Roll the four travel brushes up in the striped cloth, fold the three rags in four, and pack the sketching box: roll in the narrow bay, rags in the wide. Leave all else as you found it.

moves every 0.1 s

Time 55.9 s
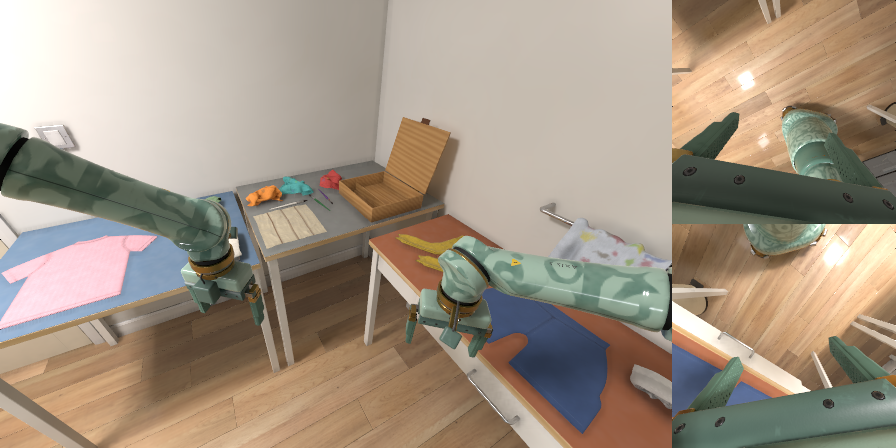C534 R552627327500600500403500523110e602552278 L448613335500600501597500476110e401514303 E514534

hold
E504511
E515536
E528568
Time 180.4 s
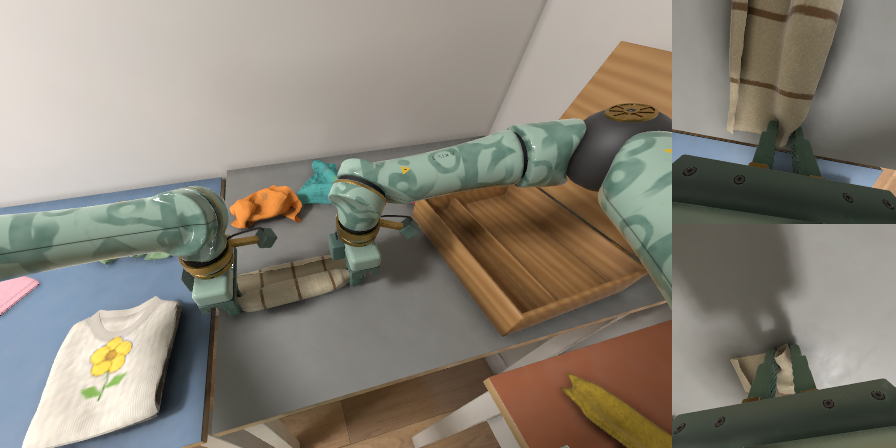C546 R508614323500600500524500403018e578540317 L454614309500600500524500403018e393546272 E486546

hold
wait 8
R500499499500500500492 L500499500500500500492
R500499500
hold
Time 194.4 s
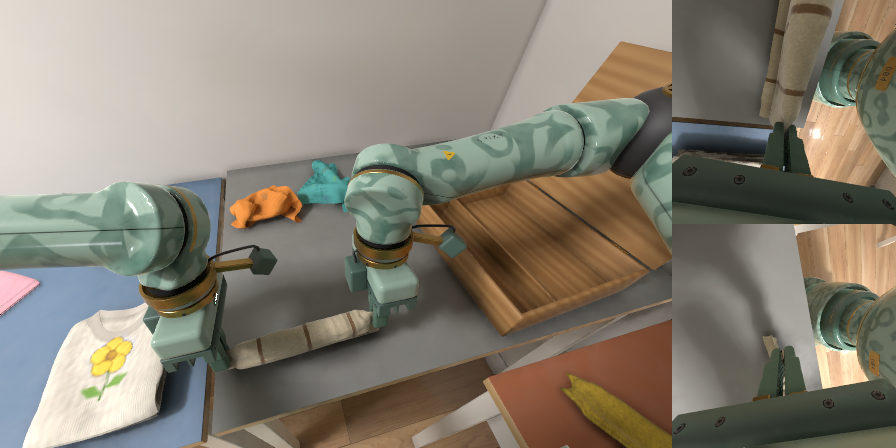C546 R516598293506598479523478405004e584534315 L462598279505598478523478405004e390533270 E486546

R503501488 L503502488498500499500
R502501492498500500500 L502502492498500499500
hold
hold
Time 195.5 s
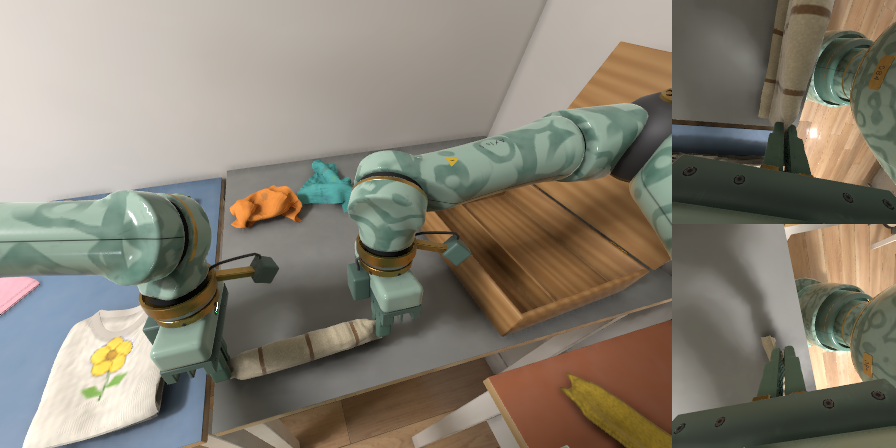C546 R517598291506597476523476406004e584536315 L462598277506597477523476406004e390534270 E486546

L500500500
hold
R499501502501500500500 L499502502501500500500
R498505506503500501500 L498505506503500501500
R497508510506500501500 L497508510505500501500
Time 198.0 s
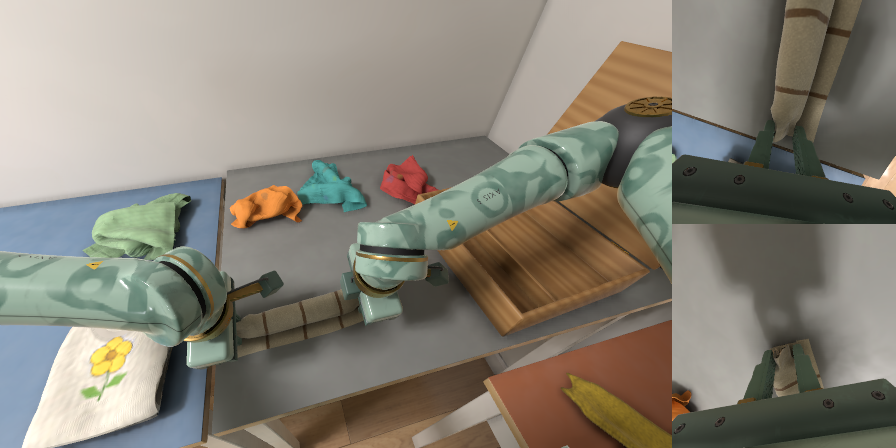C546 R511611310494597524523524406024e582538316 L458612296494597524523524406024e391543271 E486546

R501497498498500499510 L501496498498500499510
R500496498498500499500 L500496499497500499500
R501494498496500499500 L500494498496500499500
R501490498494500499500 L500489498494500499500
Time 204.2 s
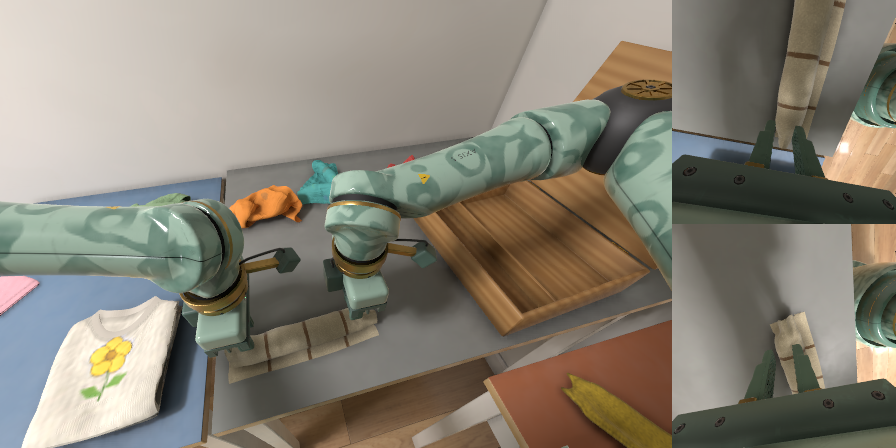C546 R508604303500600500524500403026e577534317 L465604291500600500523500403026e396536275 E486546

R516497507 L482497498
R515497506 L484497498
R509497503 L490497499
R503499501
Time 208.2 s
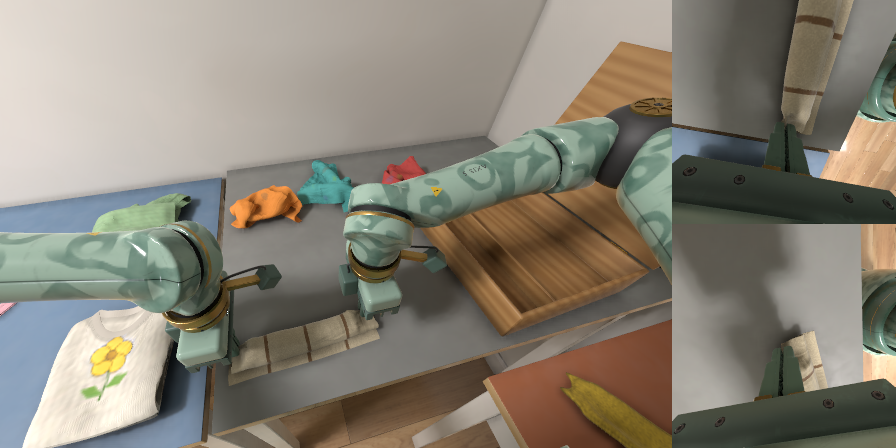C546 R512609304500600498524498403002e582538316 L459609288500600498524498403002e391541270 E486546

R501492496502500500500 L501492496502500500500
R501493495502500500500 L501493495502500500500
R501494495503500501500 L501494494503500501500
R501494494503500501500 L502494494503500501500
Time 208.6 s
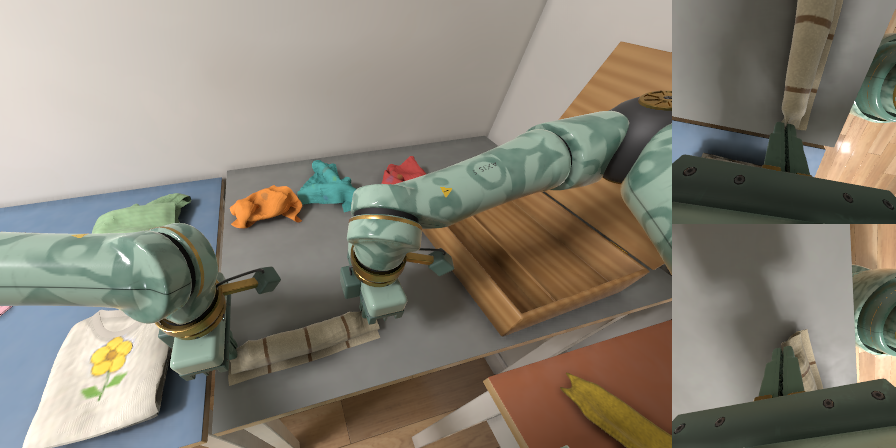C546 R513607302500600502524502403002e582536316 L460607286499600502523502403002e390539270 E486546

R502495493502500501500 L502494494
L501497496501500500500
L500499498
R500499500
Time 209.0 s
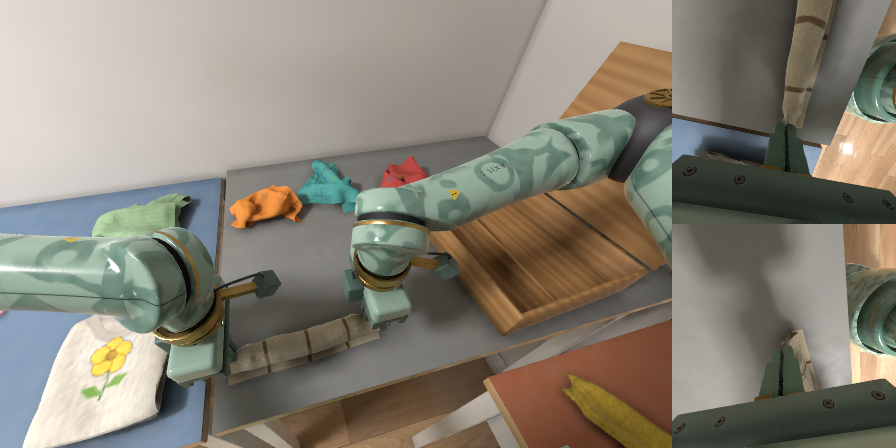C546 R513606300499600503524503403002e583536315 L460605285499600503523504403002e391537270 E486546

hold
hold
hold
hold
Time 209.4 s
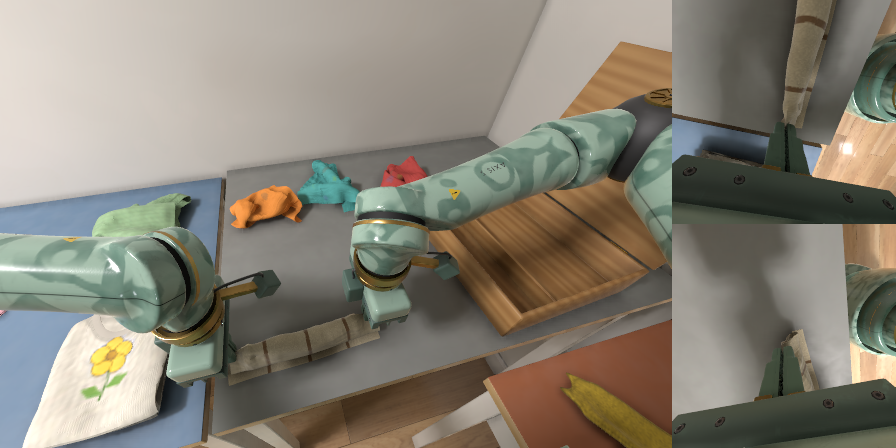C546 R513605300499600503523503403002e583536315 L460605285499600503523503403002e391537270 E486546

hold
hold
hold
hold
hold
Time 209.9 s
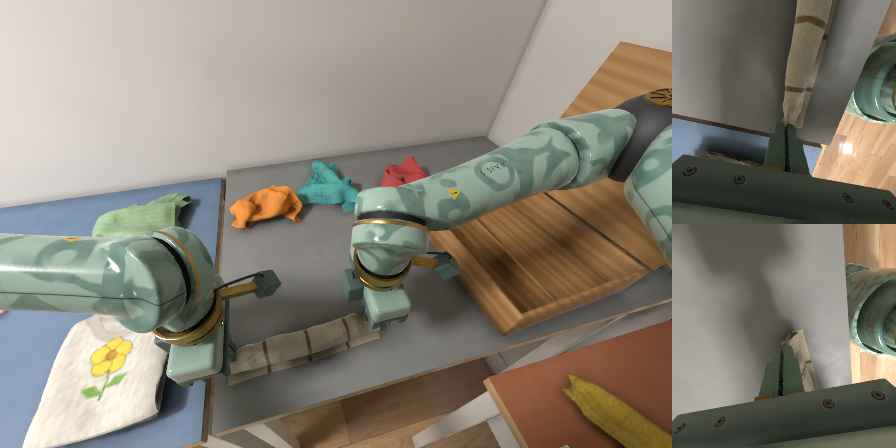C546 R513605300499600503523503403002e583536315 L460605285499600503523503403002e391537270 E486546

R501497496e499495500 L501497496
R502495492 L502495492499500500500
R502495490499500499500 L503495490
R503497490 L503497490499500500500
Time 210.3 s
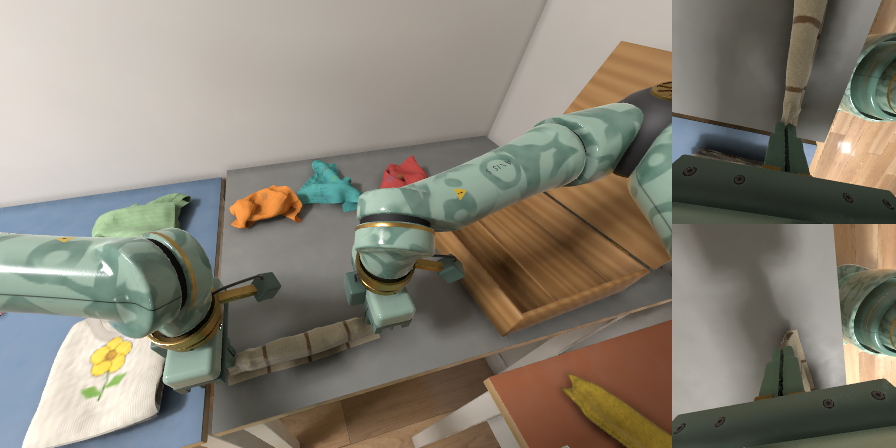C546 R514604298500600503524503403002e583534315 L461604282499600503523503403002e391536270 E486546

R503499489498500500500 L503499489498500500500
R503500488498500500500 L503500488498500499500
R503501487497500499500 L503501488498500499500
R503502488497500499500 L503502488497500499500
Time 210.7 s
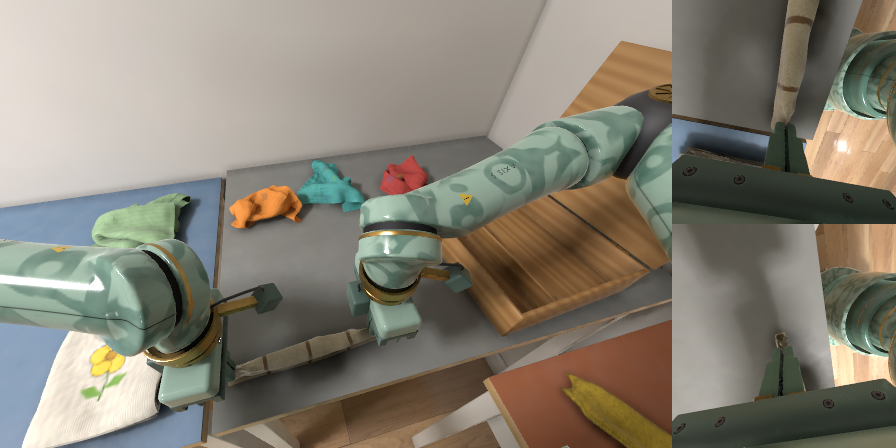C546 R515604293500600500523500403002e583535316 L462604278500600500523500403002e391536271 E486546

R503503489 L503503489
R503504490498500500500 L503504490498500500500
R502505491497500499500 L502505491498500500500
R501506492 L502506492497500499500
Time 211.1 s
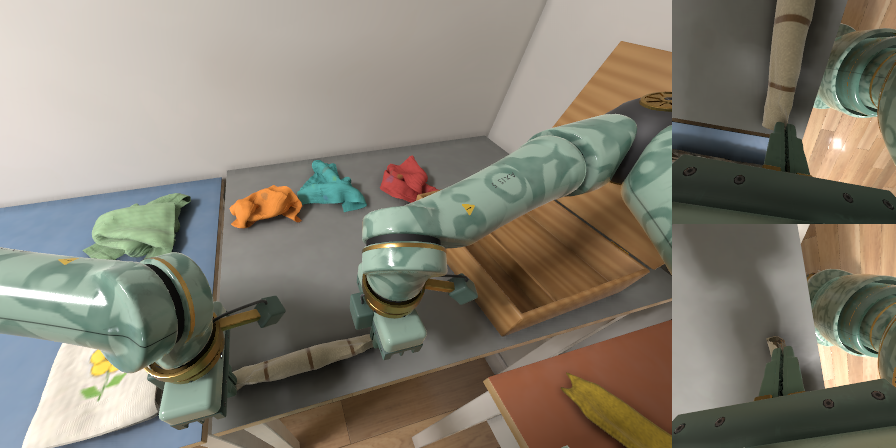C546 R516606289501600496523496403002e582537316 L463606274501600497524497403002e392537271 E486546

R501504495
L500501498
hold
hold
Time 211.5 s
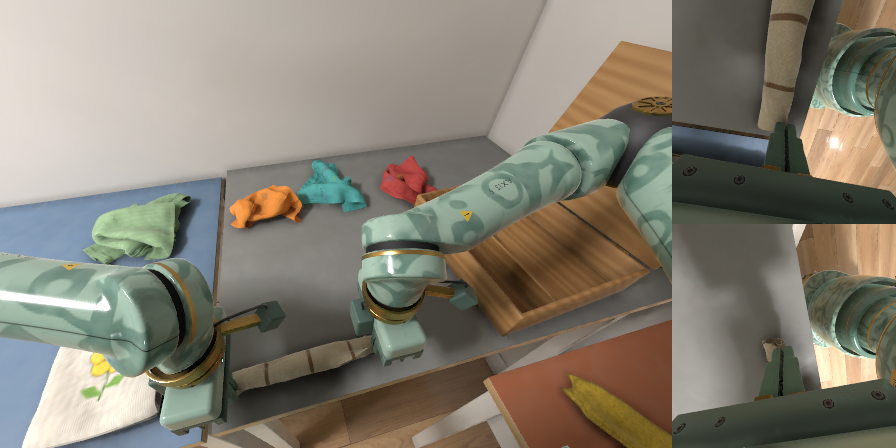C546 R516607288502600496523495403002e582538316 L463607272501600495524495403002e392538271 E486546

R500503499 L500503499
R500506498 L501506498
R501507497 L501507497
R501507497 L501507497
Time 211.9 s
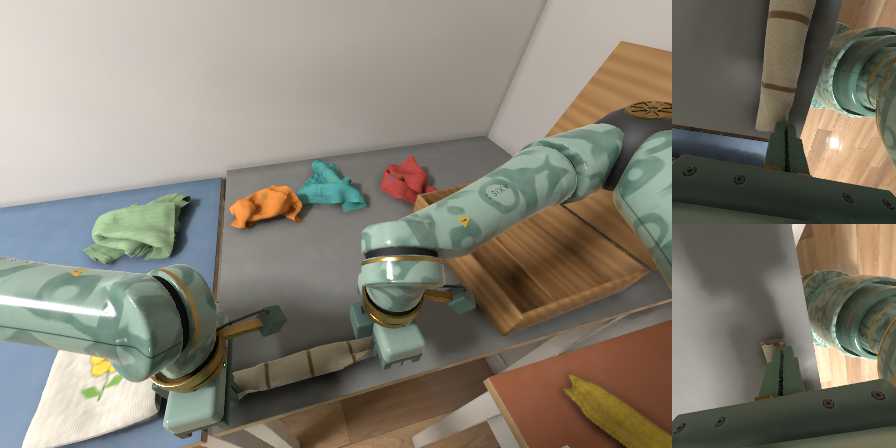C546 R516609288502600496523495403002e582539316 L464609272501600495524495403002e392540271 E486546

hold
hold
hold
R500500499499500500510 L500500500500500500507
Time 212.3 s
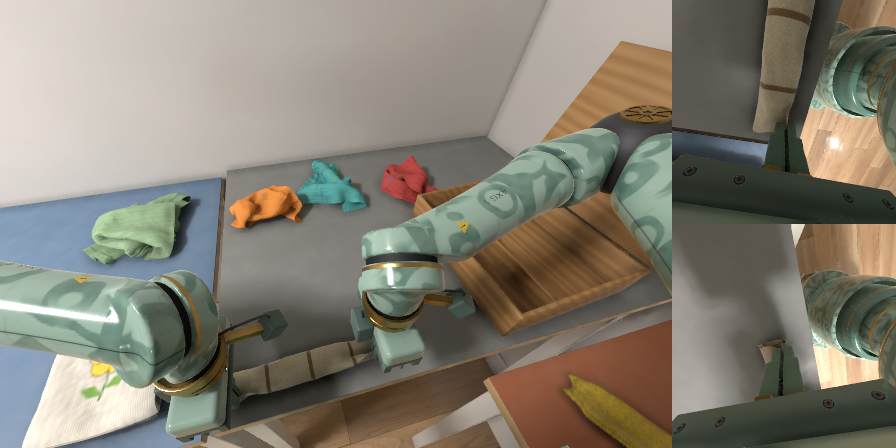C546 R517610287502600496523495403002e582540316 L464610271501600495523495403002e392541272 E486546

R500500499499500500507
R500499500500500500500 L500499499
hold
R500499499500500500508 L500499499501500500508
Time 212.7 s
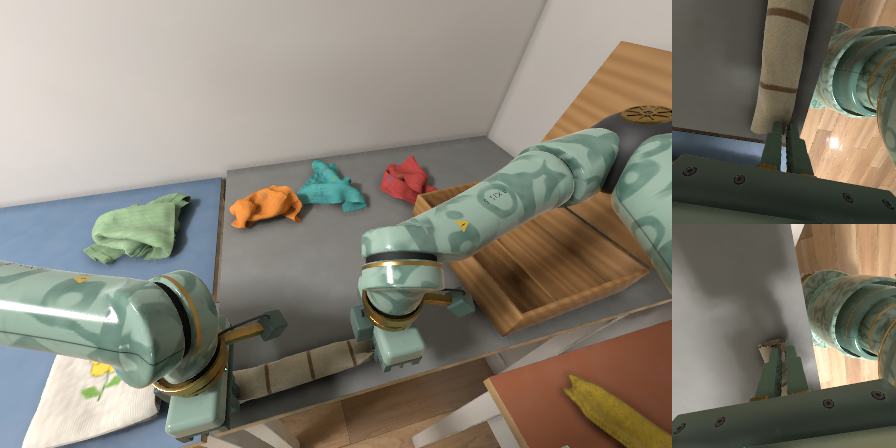C546 R517610287502600495523495403008e582540316 L464610271501600495523495403008e392541271 E486546

hold
L500499499500500500500
hold
hold
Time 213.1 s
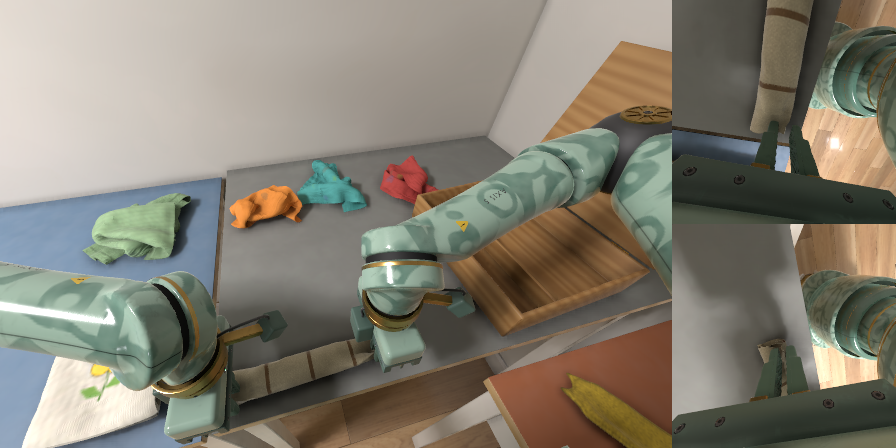C546 R517610287502600495523495403015e582540316 L464610271502600495523495403016e392540271 E486546

hold
R501499499 L500499500500500500503
R501495499 L500495500
R500490500500500500504 L500490500
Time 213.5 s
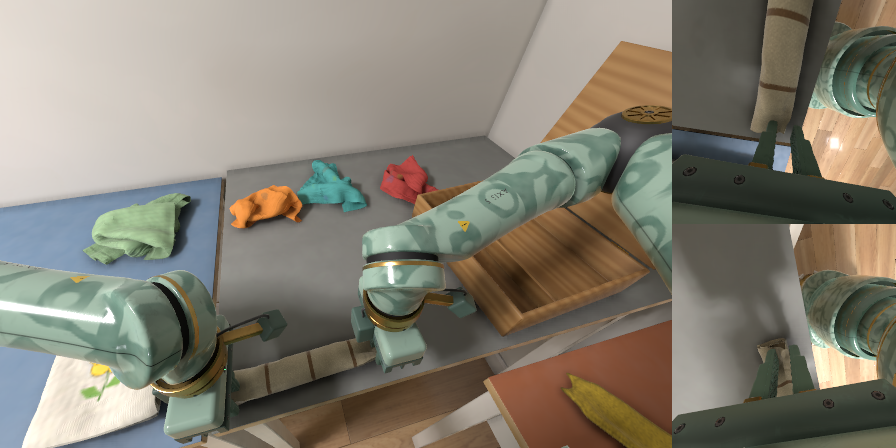C546 R517609287502600495523494403016e582540316 L464609271502600495523495403019e392540271 E486546

R500487500 L500488499
R500486500 L500487500500500500503
R499484505 L499484505
R497481512500500500504 L498481512
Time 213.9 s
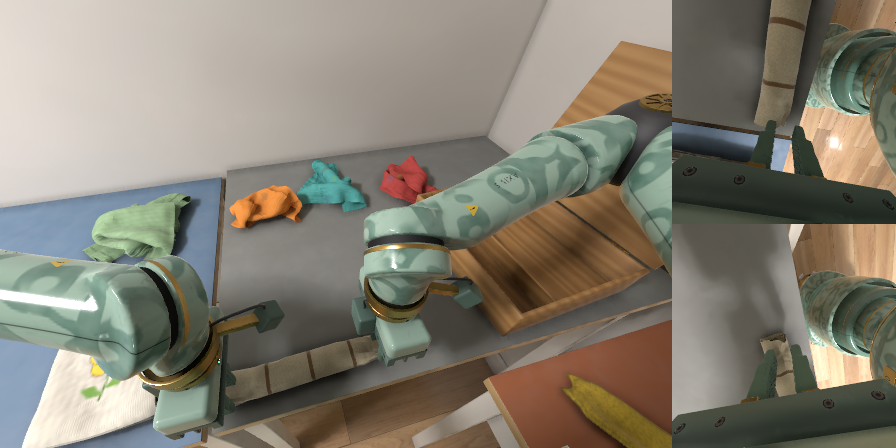C546 R517604288502600495523494403020e583537316 L463604272502600495523495403022e392535271 E486546

R496480516e502483498 L497480515
R496481515 L496481515
R497487509 L497487510
L499494503500500500503
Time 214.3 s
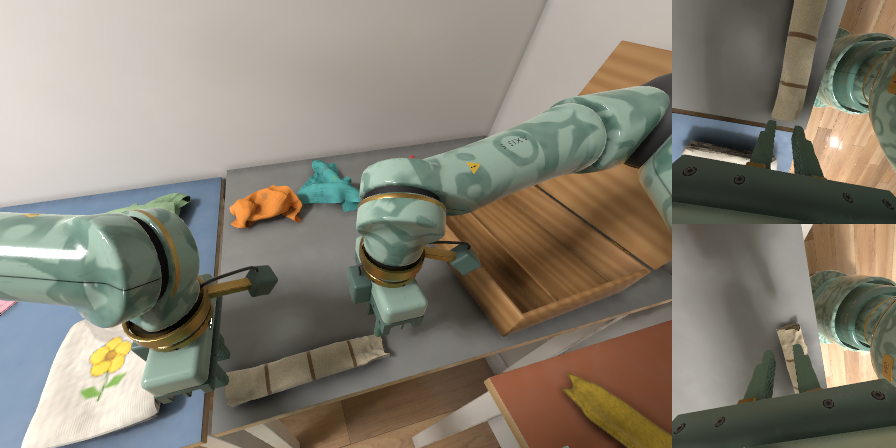C546 R515596293501600494523494403024e584531315 L462596278502600495523495403022e391530269 E486546

R500499500501500500500
hold
hold
hold
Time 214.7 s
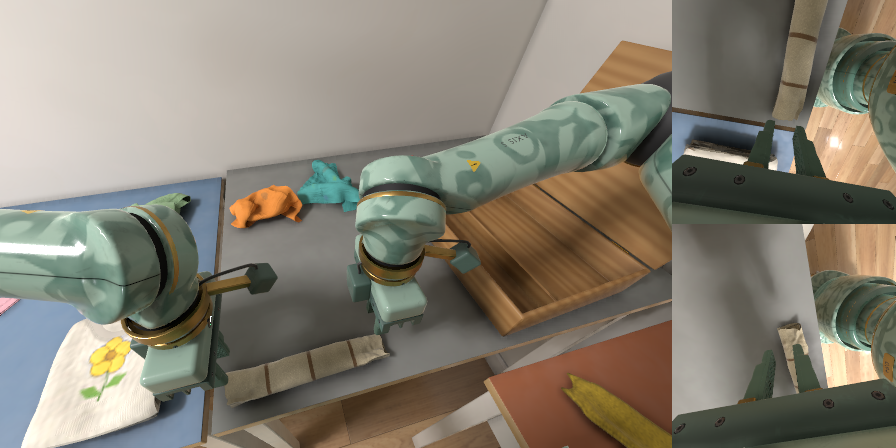C546 R515596293501600495523495403024e584530315 L462596278502600495523495403025e391529269 E486546

R495496517 L496496518501500501500
R489492534501500500503 L491492535
R486491542502500500500 L489490544501500500500
R485491540 L489491543502500500503
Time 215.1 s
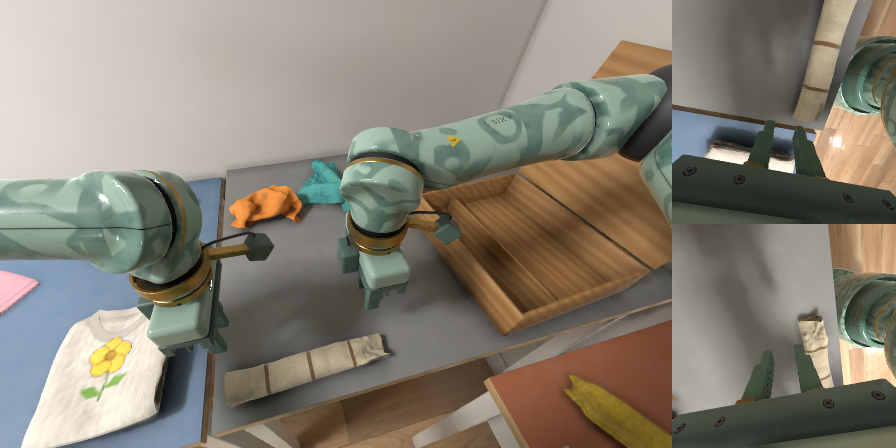C546 R511594304502600496524496403027e582529315 L459593289501600496524496403025e391529269 E486546

R486492538502499501500 L490492541e503504503
R486493537502499501500 L490494540502499501500
R486495537 L490495540502499501500
R485496536502500500503 L490496540
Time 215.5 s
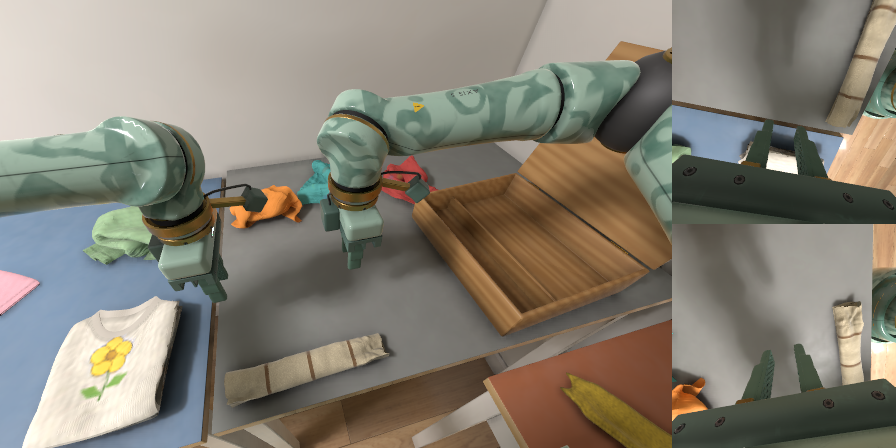C546 R505591320501600497525497403027e577527316 L455591306500600498524498403028e392530271 E486546

R485497534503500501500 L491497538502500500500
R486498532 L491498536503500501503
R486499531 L492499536503500501500
R486501531502500500500 L492500536
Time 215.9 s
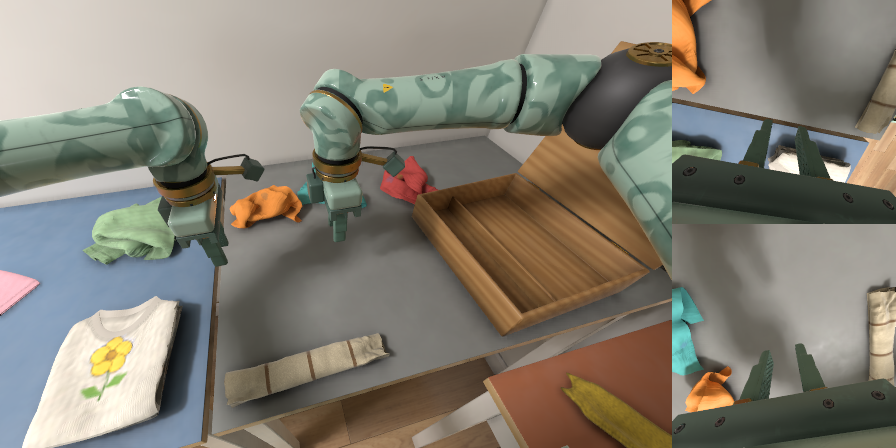C546 R499590334500600499525499403030e569527317 L451590322500600500524500403031e397532275 E486546

R485502530 L492502535503500500500
R485502528 L492503534503500501500
R485503527502500501500 L492503533503500501500
R485504527 L493504532503500501500
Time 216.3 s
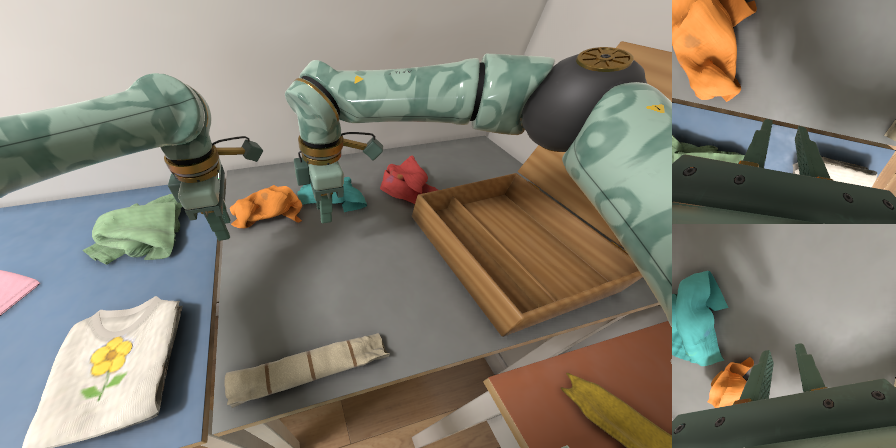C546 R493591346500600501525501403030e560528318 L448591336499600502525502403031e403535279 E486546

R484506526502500500500 L493505532
R484506525 L493506531503500501500
R484507524502500500500 L493508530
R485508521 L494508528503500500500
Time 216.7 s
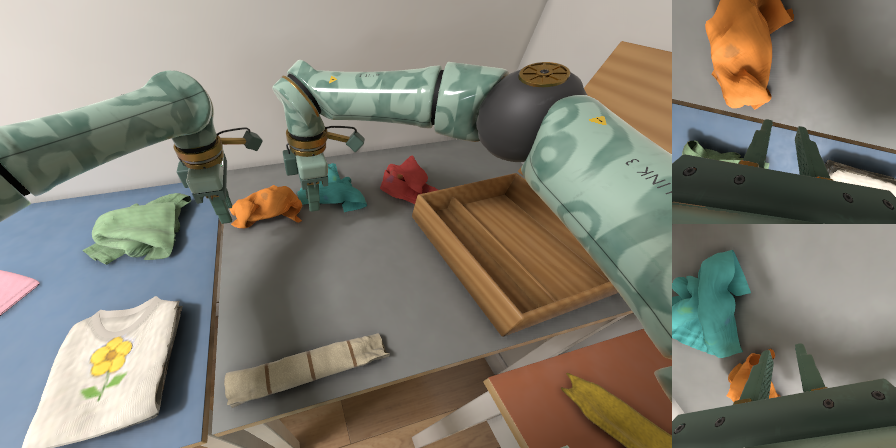C546 R486594357500600502525502403030e548531318 L444594349499600505524505403031e411538283 E486546

R490506513 L496505518
hold
hold
hold
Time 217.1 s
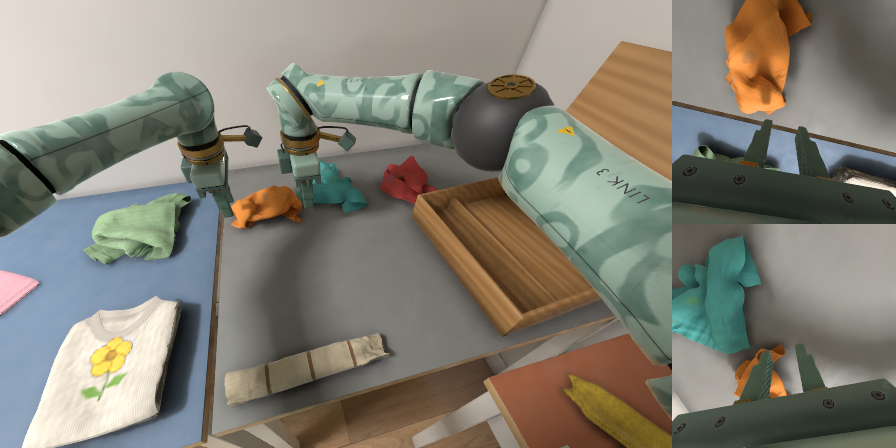C546 R484595361500600503525503403030e543533317 L443595354499600506524506403031e414540284 E486546

R500499499
R500498499e503498501 L500499500e498500501
Re504500503 L501498499e496502502
Re505503505 Le493504503
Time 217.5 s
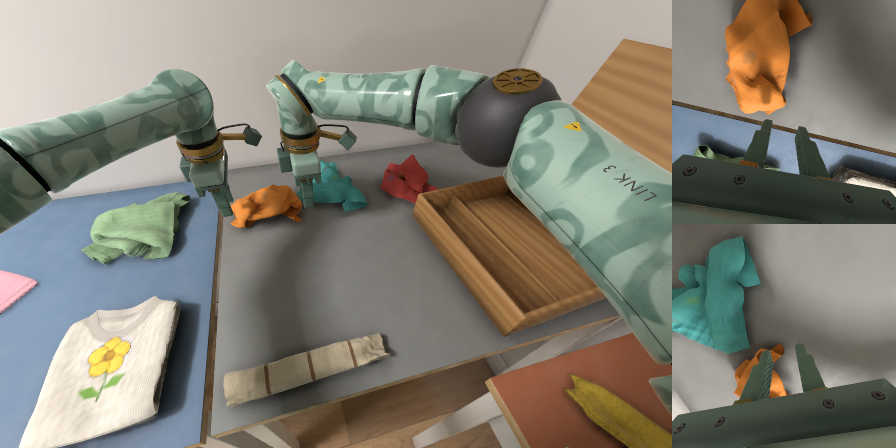C546 R484593360500600503525503403030e544532317 L444593353499600507525507403031e414539284 E486546

Re506505506 L500498500e493506503
Re506506506 Le493508504
R500498500e505506506 Le493507504
Re504506505 L500500499e494507504
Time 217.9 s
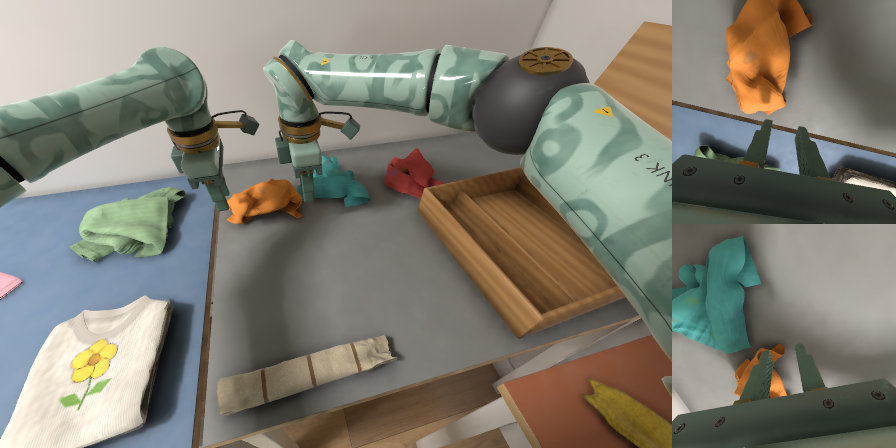C546 R485586356499600503525503403030e547527316 L445586350499600507524507403031e412535282 E486546

R500500500 Le496505503
hold
hold
hold
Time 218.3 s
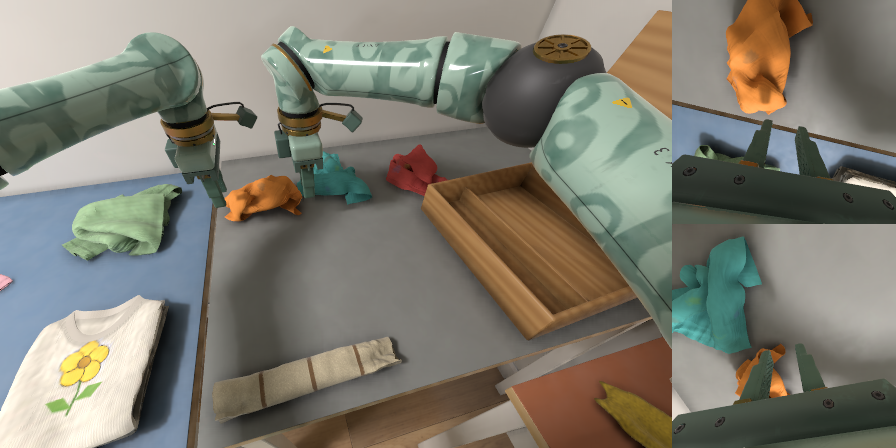C546 R485583355500600503525503403030e548525316 L445583348499600507524507403031e411533281 E486546

hold
hold
R500500499500501500500 L499501500500499500500
R500505500500507500500 L494505501499495500500
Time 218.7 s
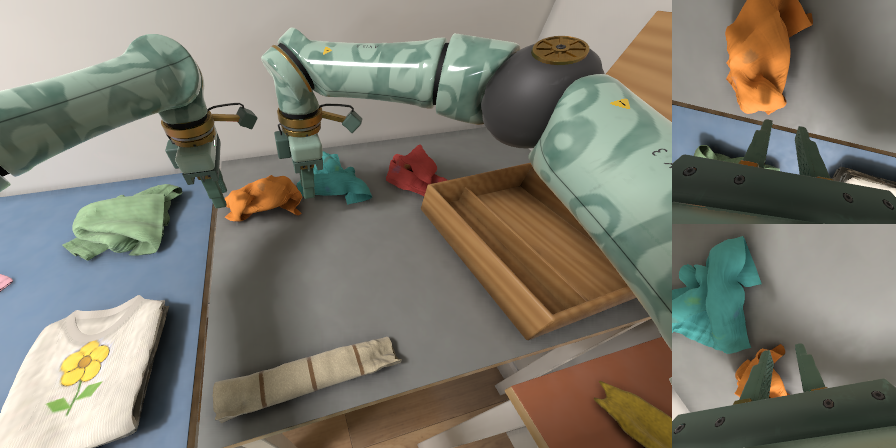C546 R485583355500600503524503403030e548525316 L445583348499600507525507403031e411533281 E486546

R500511501499513500500 L488511504498490500500
R500514502499517501500 L485514505497488499500
R501514501499518501500 L485514505497488499500
R501513500498518500500 L485514504497488499500
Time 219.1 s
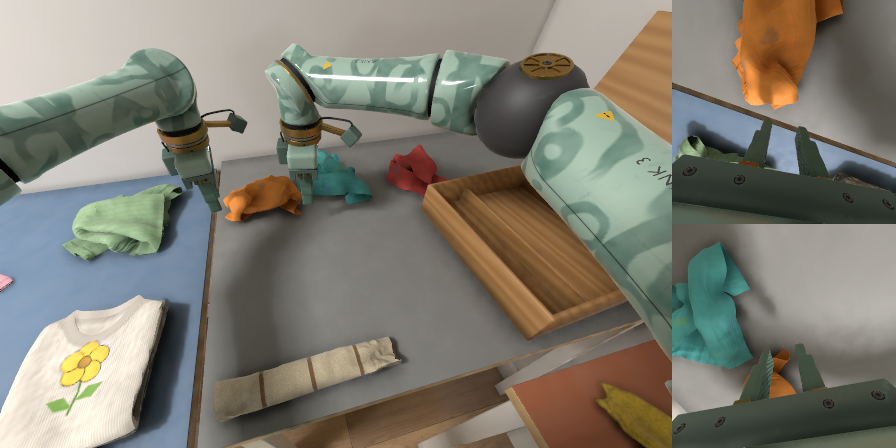C546 R485589355499600502502502400030e547529316 L439589350499600502540503408031e412536282 E486546

R500513501498516500500 L486514504498489500500
R499516501499510500500 L491516504499493500500
R499519500500504500500 L498518502500497500500
R498520499 L502519501
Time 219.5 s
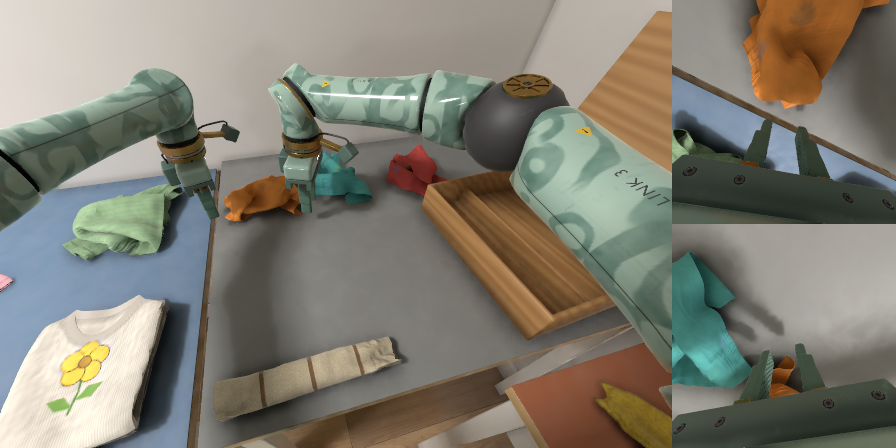C546 R485596356500600500487500401030e546534316 L435596352500600500549500413031e414540283 E486546

R497518500 L503518501
R494514500 L506514502
R491508501 L509508504
R489503500 L510503504
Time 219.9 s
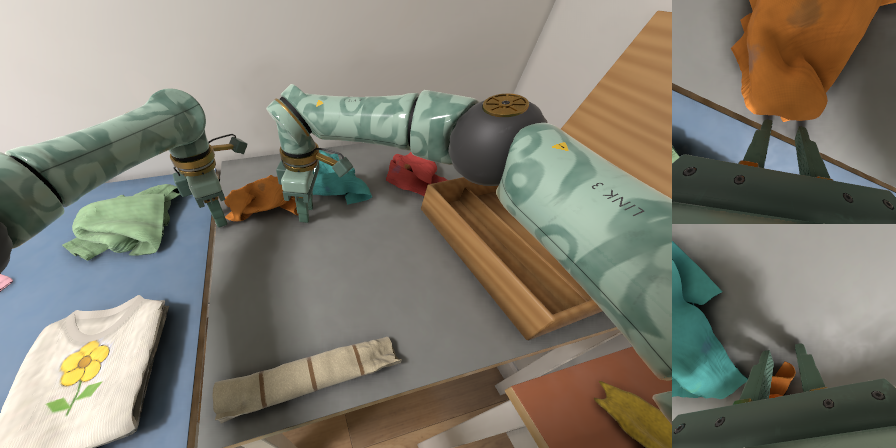C546 R483602356500600500487500401030e542538316 L438602353500600500549500413031e417543284 E486546

R490501500 L509501504
R494500500
R498501500 L502501501
L500501500
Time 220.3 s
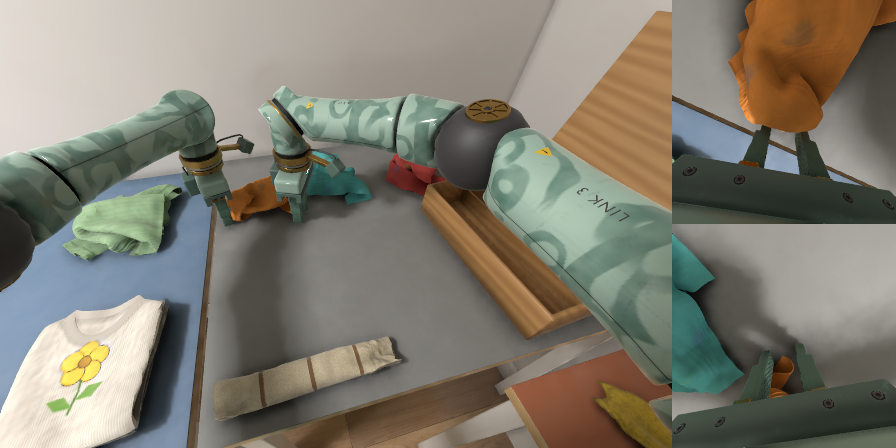C546 R480602357500600500487500401030e539538315 L440603355499600500549501413031e420544285 E486546

R500502500500500500497
hold
hold
hold
hold
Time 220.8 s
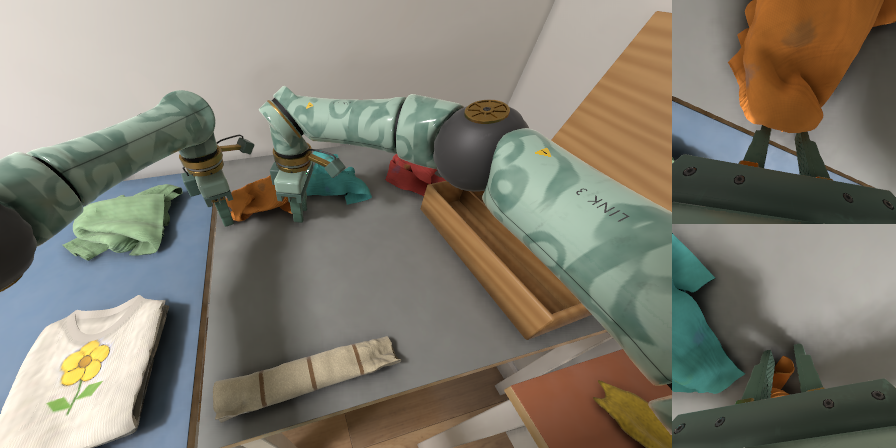C546 R480602357500600500487500401027e539538315 L440603355500600500549501413031e420544285 E486546

R499501500501500500494 L501500500500500500493
R499501500501500500487 L502501501500500500490
R498501500 L503501501500500500492
R498501501 L503501501
